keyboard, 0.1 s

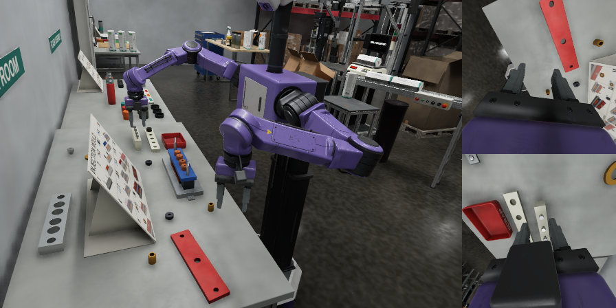R -389 509 1291, 1 100 0, -93 0 -37, 42. L 40 456 641, 0 100 0, -99 0 12, 54. Base. Camera 635, 3 44 90, 100 -8 0

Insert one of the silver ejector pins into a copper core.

R> f2 w1
